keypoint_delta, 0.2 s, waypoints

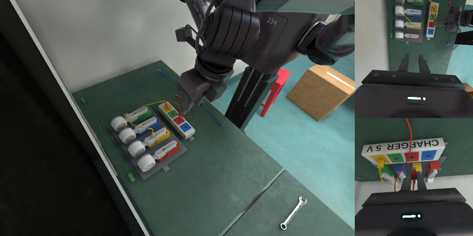R 68 629 533, -53 74 -41, 62 1 -79, 15. L 62 332 308, -14 97 18, 79 0 61, 25. Base. Camera 734, 6 79 61, 100 -7 0

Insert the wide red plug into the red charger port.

R497504503510500488492500512 L501500500501500500500500501 B500500500
